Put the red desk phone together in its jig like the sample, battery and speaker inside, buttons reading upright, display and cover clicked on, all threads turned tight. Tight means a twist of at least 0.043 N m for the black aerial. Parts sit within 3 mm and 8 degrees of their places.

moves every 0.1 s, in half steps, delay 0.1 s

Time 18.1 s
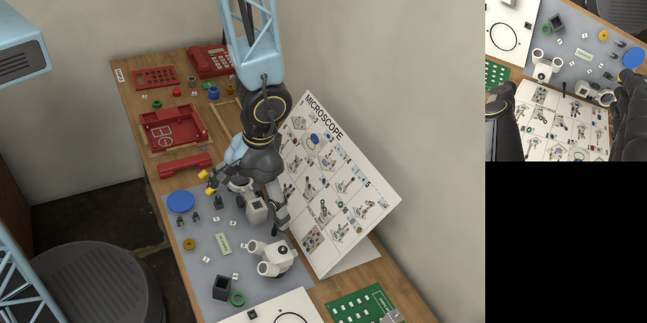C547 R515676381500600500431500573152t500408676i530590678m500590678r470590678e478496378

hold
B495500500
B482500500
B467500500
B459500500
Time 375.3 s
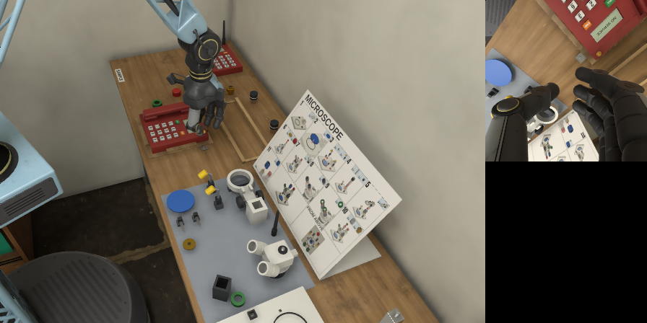C547 R487700464502600505550495587024t500476675i530523678m500523678r470523678e427538422

R567486407501544498500
R567490407501544498500
R567494407501546498500
R567494407501546498500
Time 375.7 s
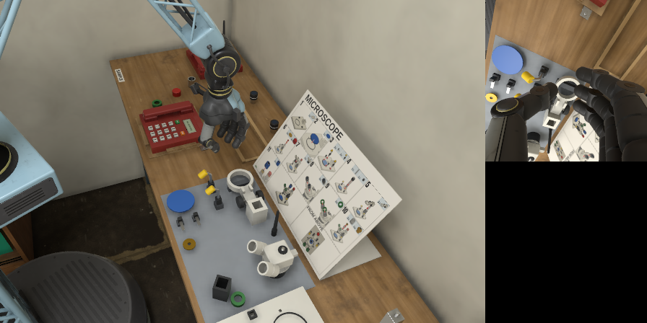C547 R502698444504600505575494565025t500475676i530523678m500523678r470523678e429538416

R565494409501546498500
R567494407499546498500
R567496407499546498500
R567496407501544496500
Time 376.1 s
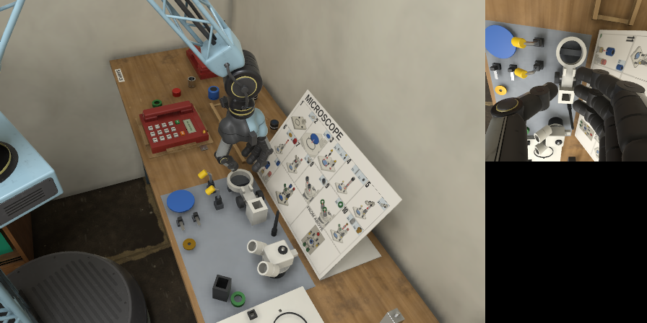C547 R516697424506600503593493537025t500475676i530523678m500523678r470523678e434540411

R567494407501544496500
R567496407499544498500
R559510420499540498500
R549524433499534498500
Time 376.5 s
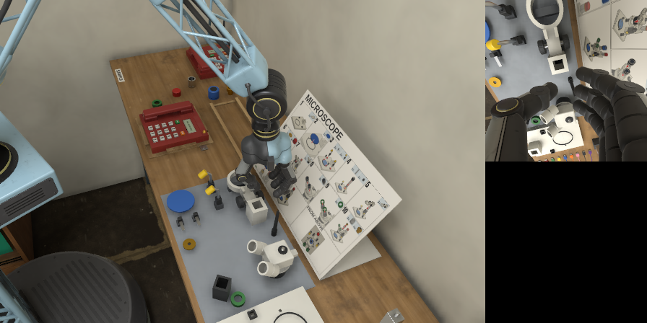C547 R529697405509600501599491506025t500475676i530523678m500523678r470523678e441545408

R532536457499522498500
R514540481499510498500
R503526497
hold
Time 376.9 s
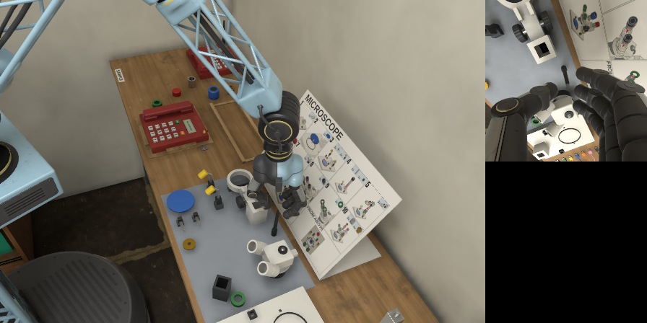C547 R533704399510600500599490496025t500475676i530523678m500523678r470523678e447550407

hold
hold
hold
hold
R507500498
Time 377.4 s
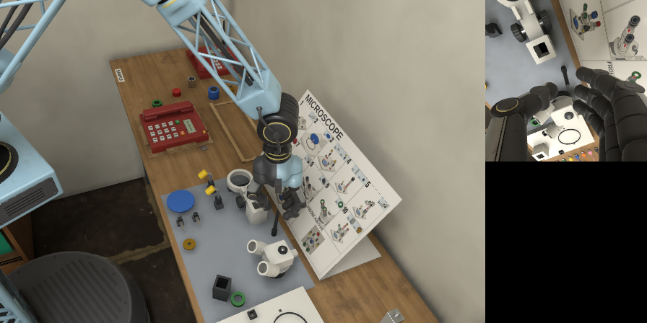C547 R534704399510599500599490496025t500475676i530523678m500523678r470523678e447550407

R513504498
R513520500
R504538501
R500548500
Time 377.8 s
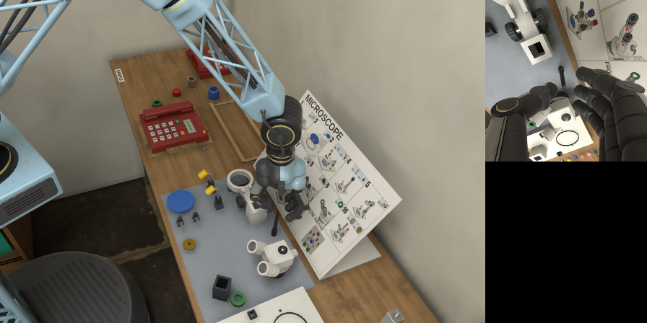C547 R535708399510600500599490496025t500475676i530523678m500523678r470523678e450553407

R500548500
R500548500
R500546500
R500530500
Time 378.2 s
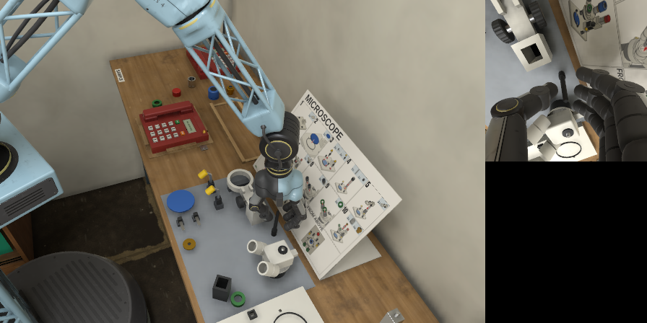C547 R535718399510600500599490496025t500475676i530523678m500523678r470523678e456558407

hold
hold
hold
R498500499t500502500i500499500m500498500r500498500
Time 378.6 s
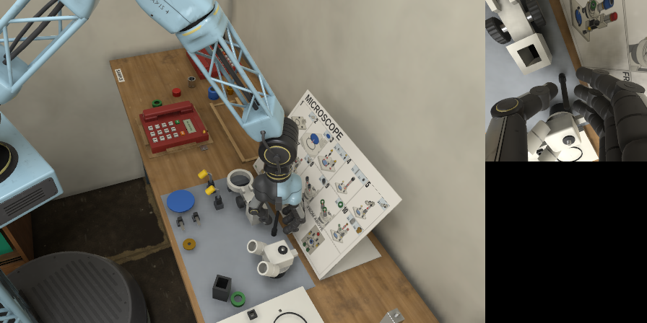C547 R536719399510599500599490496025t500475676i530523678m500523678r470523678e457559407

Rt500505500i500496500m500495500r500495500
hold
Rt500505500i500496500m500495500r500495500
Rt500505500i500496500m500495500r500495500
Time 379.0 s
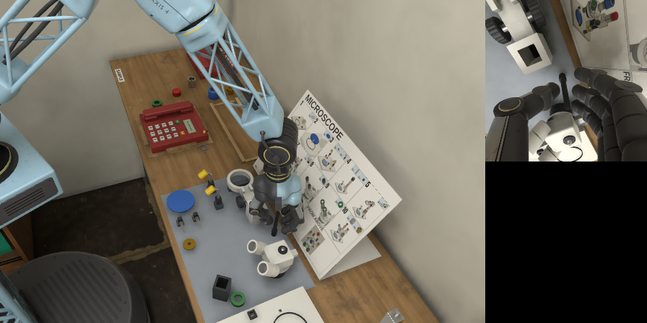C547 R535719399510599500599490496016t500479676i530520678m500518678r470519678e456559407

Rt500505500i500496500m500495500r500495500
Rt500505500i500496500m500495500r500495500
Rt500505500i500495500m500495500r500495500
Rt500502500m500498500r500495500
